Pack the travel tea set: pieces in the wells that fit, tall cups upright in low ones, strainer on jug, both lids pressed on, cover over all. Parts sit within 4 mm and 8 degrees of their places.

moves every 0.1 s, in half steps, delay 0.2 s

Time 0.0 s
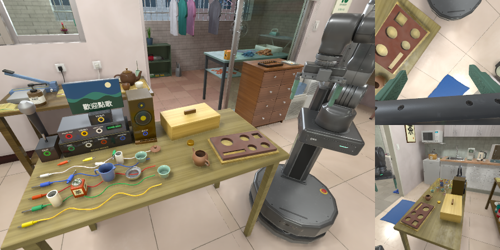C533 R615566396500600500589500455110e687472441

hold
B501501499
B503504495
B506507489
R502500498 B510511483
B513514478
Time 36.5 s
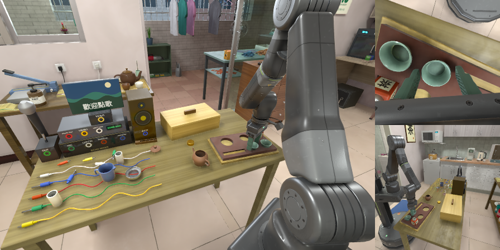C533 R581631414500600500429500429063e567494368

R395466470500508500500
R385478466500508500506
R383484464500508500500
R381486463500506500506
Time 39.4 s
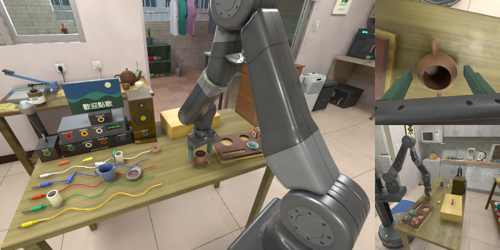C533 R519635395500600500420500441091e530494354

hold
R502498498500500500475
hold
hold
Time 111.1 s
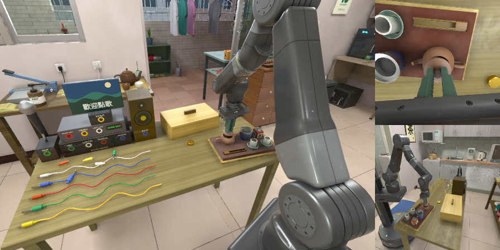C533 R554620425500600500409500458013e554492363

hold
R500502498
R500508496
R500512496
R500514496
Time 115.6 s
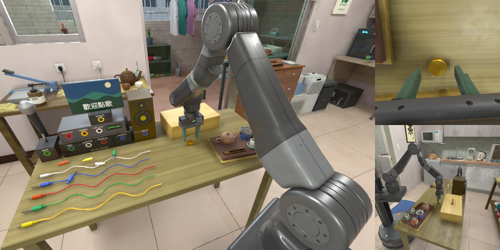C533 R509635428500600500409500458059e527507369

R500518498
hold
hold
R500498498500500500473
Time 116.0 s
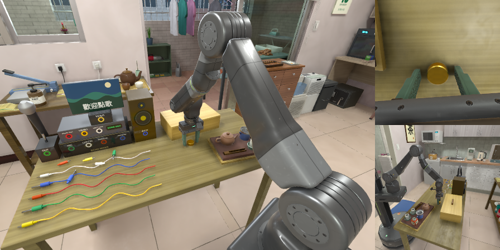C533 R509641428500600500409500458059e525511372

hold
hold
hold
hold
hold
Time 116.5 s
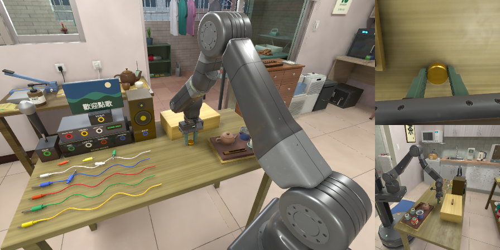C533 R509641428500600500409500458036e525511372

R502498498500500500496
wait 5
R500478500
R502454500
R514422499500504500500
R530402500500510500500
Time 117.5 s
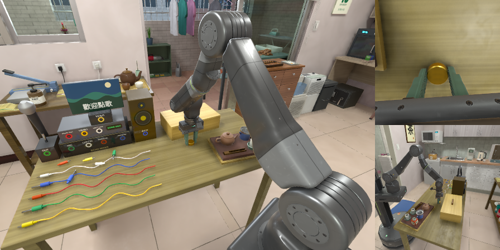C533 R509639428500600500409500458036e526510371

R561404506500522500500
R591424509500532500500
R615456510500540500500
R625482511500544500500
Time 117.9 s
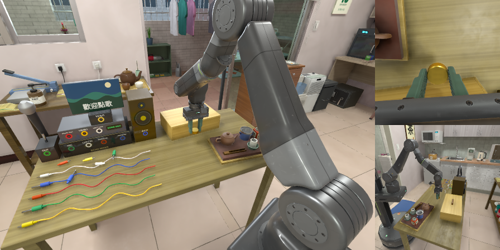C533 R519618429500600500405500469036e538496363

R629496513500544498500
R629500513500544498500
R629502511500544500500
R629502511500544500500
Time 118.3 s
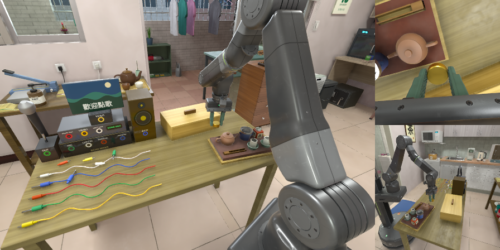C533 R543615432499600500400499497036e549494364

R629504511500544498500
R627504511500544498500
R619506511500542498500
R607512508500538498500
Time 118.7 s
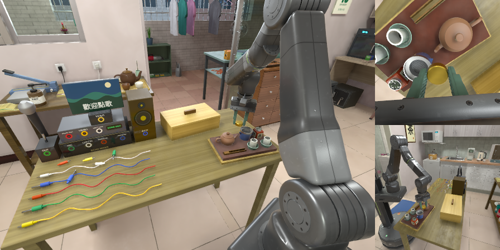C533 R571615435499600499405499531036e563494367

R573518505502526498500
R536522501502512500500
R512514499500504500500
hold
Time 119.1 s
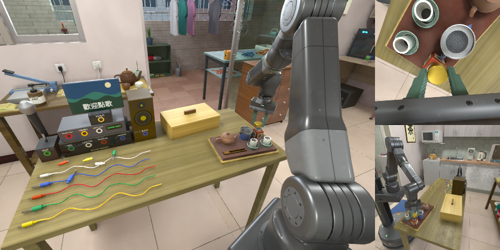C533 R594618438500600500417500556036e574498372

hold
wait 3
R498498496
hold
hold
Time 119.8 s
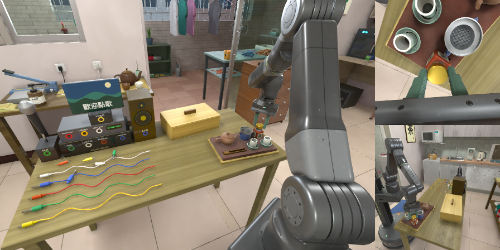C533 R596620438500600500418500557036e575499373

hold
R500504498
R500510498
R500514498
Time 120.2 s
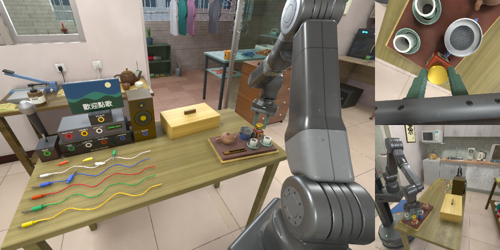C533 R595621438500600500418500557036e575499373

R500514498
R500510498
R498506496502502498510
R498502496502502498508
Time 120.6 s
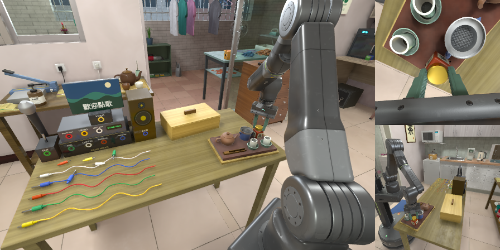C533 R595624438500600500418500557036e575500375

R500498498500500500500
hold
hold
hold
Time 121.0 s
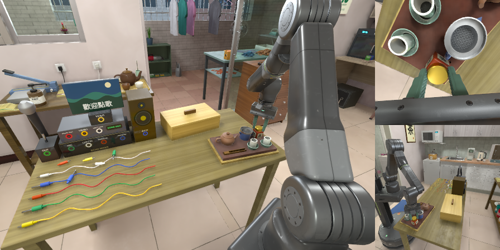C533 R595624438500600500418500558044e575501375

hold
R500490498
R500482498
R500478498
R500482498
R500488498
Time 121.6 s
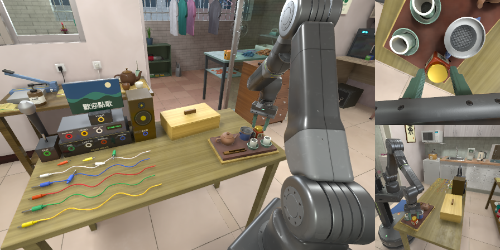C533 R595623438500600500418500558044e575500374

hold
hold
R500498498500500500474
hold
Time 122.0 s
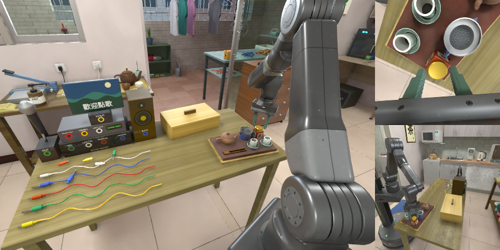C533 R595620438500600500418500558044e575499373

hold
hold
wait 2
R500500498
R500506498
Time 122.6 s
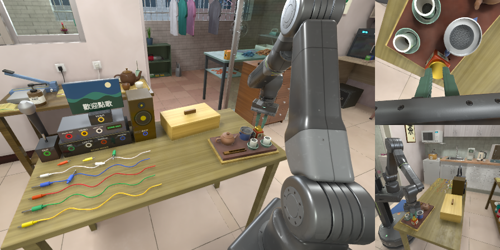C533 R595620438500600500418500558018e575499373

R500510498
R500508498
hold
hold
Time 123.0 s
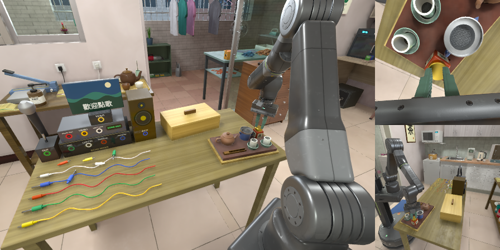C533 R595622438500600500418500558018e575499374

R500510496
R500516496
R500524496500500500500
R500530496
R500534496
R500538496
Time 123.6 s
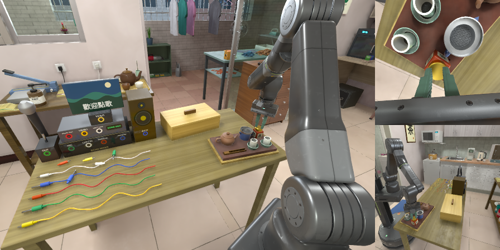C533 R595622438500600501418500557018e575500374

R500542496
R500544496
R500546496
hold
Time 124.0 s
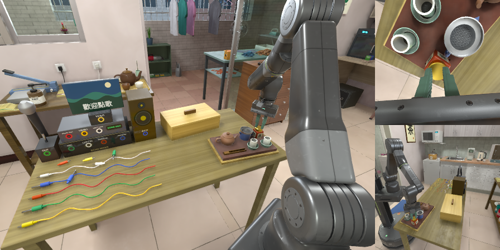C533 R595622438500600501418500557018e575500374

hold
R500538496
R500530496
R500522496
R500512496
R500500496
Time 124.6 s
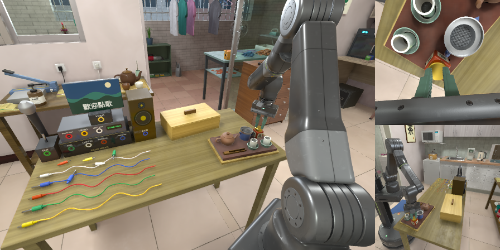C533 R595622438500600501418500557018e575500374

R500492496
R500490496
hold
hold
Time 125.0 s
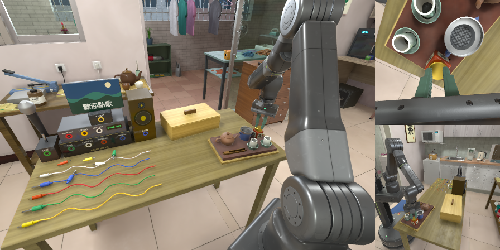C533 R596621438500600500418500558018e575499373

hold
R488482503500502500500
R471464510500504500505
R435460523502510500500
R402466533500516500509
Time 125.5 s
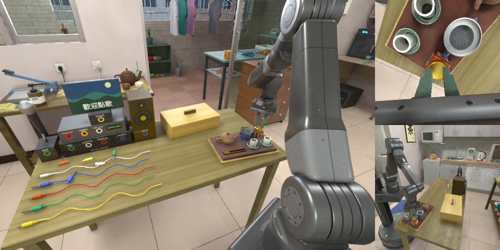C533 R595619438500600500419500558018e574498373

R381474541500520500500
R375482543500522500509
R375486545500522500500
R373486545500520502504
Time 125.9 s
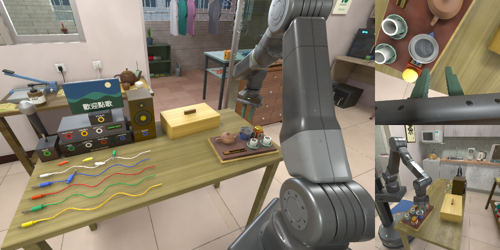C533 R575612445500600500425500567027e564498372

R373486543500520502500
R375484543502522500504
R375484545502522500500
R375486545500522502504
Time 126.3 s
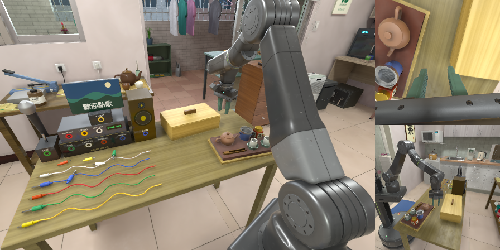C533 R544609457500600499439501579039e547505377

R379492543500520502500
R388498538502518502500
R424508526502512500500
R461518513500506500500
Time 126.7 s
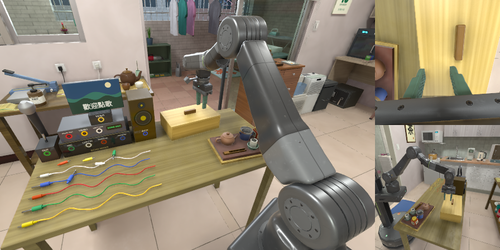C533 R520606466500600499451501587043e537515381

R486514503
hold
R500498498
R500498498
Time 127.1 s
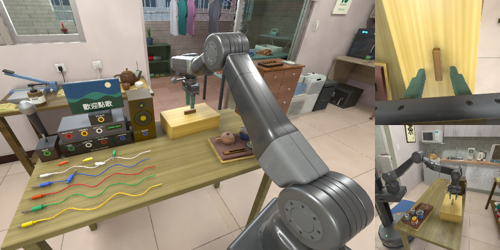C533 R508609470501600499456501590043e530523384

R500500498
R500508498502502502500
R500520498
R500532498
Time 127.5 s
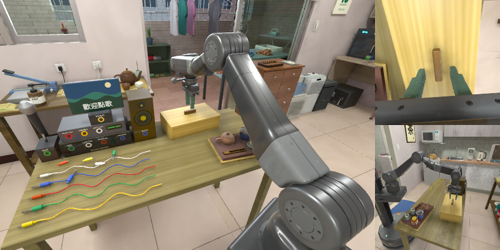C533 R508609470500600500456500590043e530523384

R500540498
R500536498
R500524496
hold
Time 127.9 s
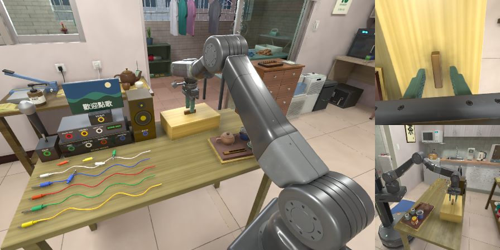C533 R508616470500600500457499590043e530525385

hold
R502498498
R502498498500500500460
R500498498500500500460
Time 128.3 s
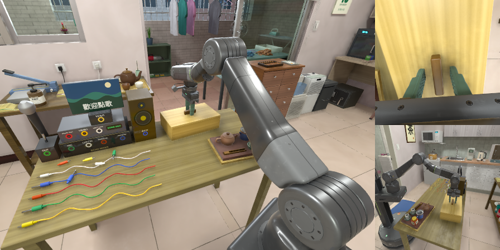C533 R508619470500600500457499590043e530526386

R500498498500500500460
hold
hold
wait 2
R500498498500500500478
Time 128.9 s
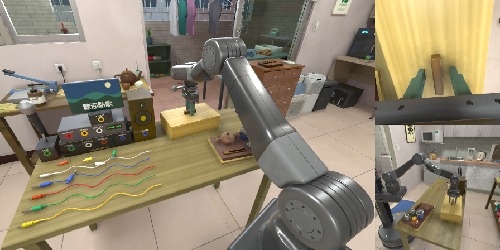C533 R508619470500600500457500590043e530526386

hold
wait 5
R500484498
R502466498
R506440494
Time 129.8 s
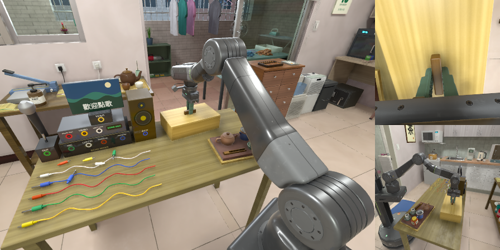C533 R508619470500600500457500590016e530526386

R511422489
R524416478500502500500
R542422467500504500500
R557438458502506500500
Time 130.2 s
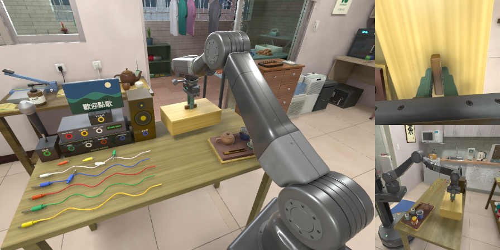C533 R509609469500600500457500590016e531521383

R566456449500506500500
R572474443500506500500
R574484442500506498500
R576490442500506498500
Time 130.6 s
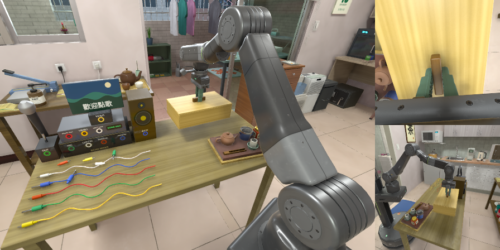C533 R521596460499600501461499592016e539506374

R576492442500506500500
R576492440500506500500
R576490440498506500500
R576492442498506500500
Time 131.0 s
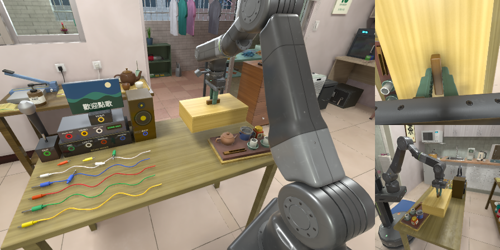C533 R538594448500600501465499594016e549495365

R576492442500506500500
R574494440500506498500
R574494440500506498500
R568500447500506500500
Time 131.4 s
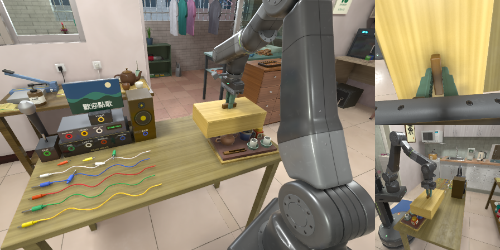C533 R555593436499600501469499595016e557487356

R561504453500506500500
R538512469
R517516485
R504510494
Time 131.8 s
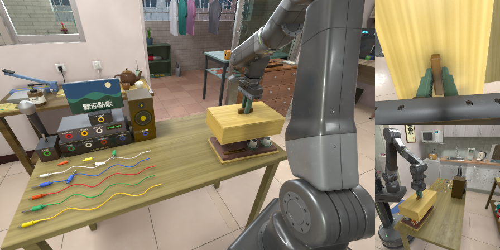C533 R570594425499600501474499596016e564482348

hold
hold
R500496498
R500498498
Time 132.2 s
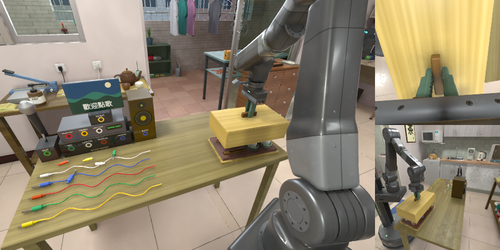C533 R572596423500600501474499597016e564482349

R500508498500502500500
R500520496
R500534496
R500542498
R500544498
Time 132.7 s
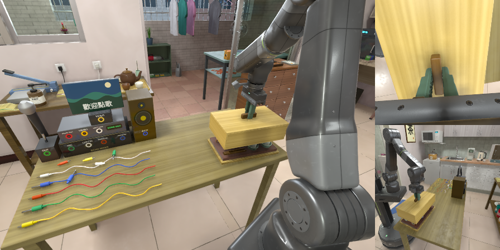C533 R573600423500600500475500597016e564484351

R500542498
R500536496
R500530496
R500522496
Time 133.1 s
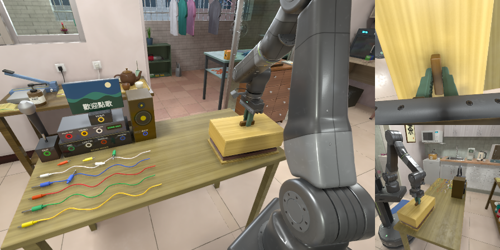C533 R573611423500600500475500597016e564487358

R498518498
R498510498
R500504498500500500513
hold
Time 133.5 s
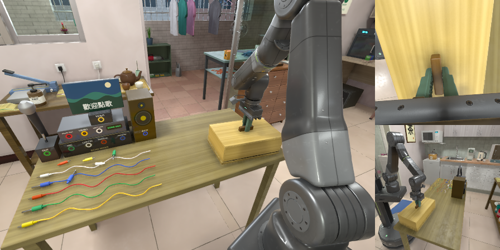C533 R572616423500600500475500597016e563489360

hold
hold
hold
hold
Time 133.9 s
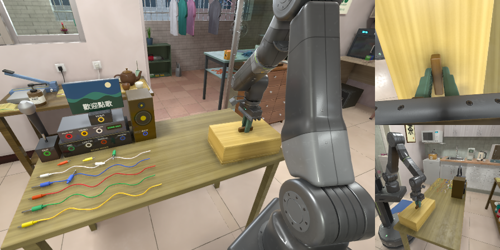C533 R572616423500600500475500597028e563489361

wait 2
R500480496
R500458496500500500507
R499436488
R498422478500500500525
R497414464
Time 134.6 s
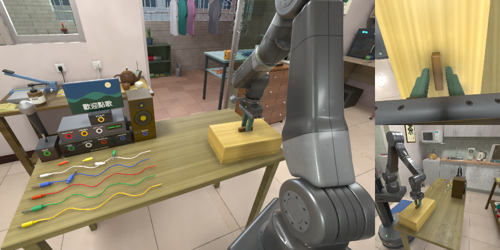C533 R573612423500600500475500597029e563488358

R499416456500500500510
R499434460
R500458472
R499480488
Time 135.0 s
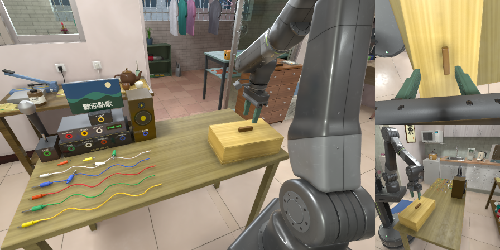C533 R572595416500600501475499597060e565480343

hold
hold
hold
R500498498
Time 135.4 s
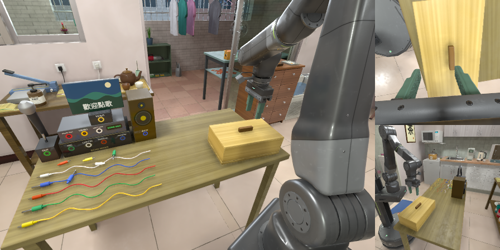C533 R572589413500600500475500597060e565477337

hold
hold
hold
hold
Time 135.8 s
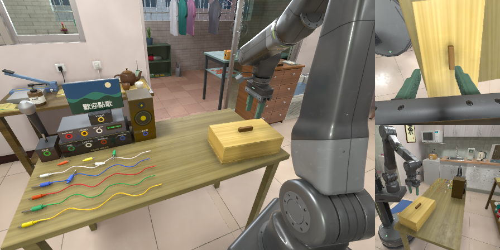C533 R572589413500600500475500597060e565477337

hold
hold
hold
hold
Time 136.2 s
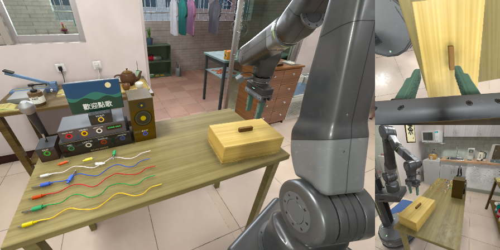C533 R572589413500600500475500597060e565477337

done
